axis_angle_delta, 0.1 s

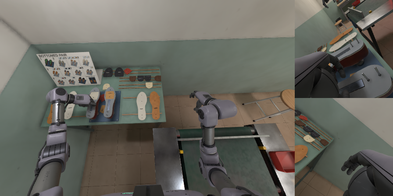R 430 -310 1057, 0 0 -100, 100 0 0, 71, tips 15 4 125, 24 89 125, 5 89 125, -11 40 66, -27 38 59. L 481 425 927, 1 0 -100, -18 98 0, 15, tips 15 -25 108, 23 -67 110, 5 -43 74, -11 -40 66, -27 -38 59. Base. Camera 218 -2 1652, 39 -2 -92, -4 -100 0

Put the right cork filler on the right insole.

right position: 0.0 0.0 0.0; thumb: 0.0 0.0 0.0; index: 0.0 0.0 0.0; middle: 0.0 0.0 0.0; ring: 0.0 0.0 0.0; little: 0.0 0.0 0.0
left position: 0.0 0.0 2.5; rotation: -0.62 0.79 -0.02 0.1; gripper: 1.4; thumb: 0.0 -0.1 0.0; index: 0.0 0.0 0.0; middle: 0.0 0.0 0.0; ring: 0.0 0.0 0.0; little: 0.0 0.0 0.0
base: 0.0 0.0 0.0
